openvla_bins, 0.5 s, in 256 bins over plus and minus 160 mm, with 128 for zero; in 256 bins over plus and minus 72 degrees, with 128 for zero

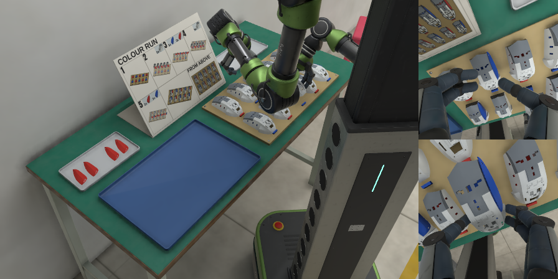R 329 -200 1590, -1 68 73, 86 -36 35, 55, tips 0 -37 145, 12 36 146, -12 36 147. L 114 -262 1620, 4 70 71, 92 -31 25, 31, tips 0 24 129, 12 -24 131, -12 -23 130. Base. Camera 1050, 0 -71 -70

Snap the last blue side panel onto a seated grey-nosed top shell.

128 145 144 127 128 128 81 128 128 128 128 128 128 128 128 128 128 128 128 128 128 128 62 128 128 128 128 128 128 128 128 128 128 128 128
